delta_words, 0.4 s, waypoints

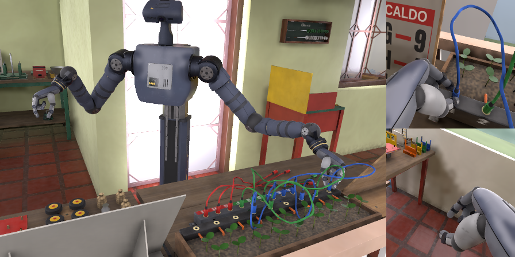R -628 396 1269, 5 92 -39, -84 -17 -52, 15, tips 15 25 124, 15 68 126, 6 43 74, -10 40 66, -21 39 59. L 508 516 965, -29 76 -58, -88 2 47, 0, tips 14 -36 124, 19 -58 127, 7 -45 63, -11 -43 56, -22 -42 51. Base. Camera 611, 1 32 95, 100 -4 0

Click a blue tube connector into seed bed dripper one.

R right 0 close 1t500500500i500500500m500500500r500500499l500500500 L left 1 down 5 tipaway 0 close 1t504481492i501521492m500500500r500500500l500500500 B500500500
